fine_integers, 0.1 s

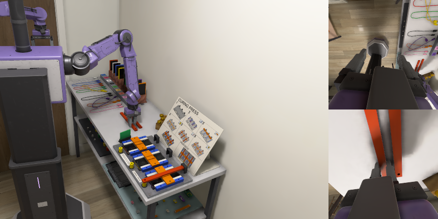R 123 -540 0, 0 0 -100, 21 -98 0, 19. L 515 -46 374, 0 0 -100, 0 -100 0, 94. Base. Camera -1299 -196 923, 82 -32 -48, -32 -94 9
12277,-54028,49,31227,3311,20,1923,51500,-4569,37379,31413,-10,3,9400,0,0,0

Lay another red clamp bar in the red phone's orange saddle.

12248,-54023,3392,31220,3300,35,19,51483,-4572,37393,31413,-9,1,9400,-8,0,-3
